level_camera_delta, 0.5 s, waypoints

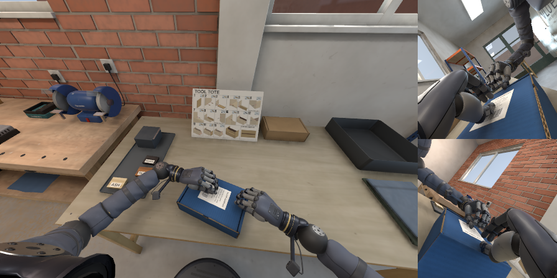R 114 525 212, -65 61 45, -50 -79 35, 6, tips 16 39 123, 21 60 125, 4 60 125, -13 60 121, -27 63 109. L 12 524 261, 76 61 -20, -59 79 16, 7, tips 16 -39 123, 21 -60 126, 4 -61 126, -13 -60 122, -27 -63 109. Base. Head 11 43. Camera 616, 0 68 73, 100 0 0

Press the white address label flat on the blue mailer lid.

R499502501500500500513t499486503i500500500m500500500r500501500l500500500 L476491509500500500512t499512503i500500500m500500500r500500500l500500500 B500500500
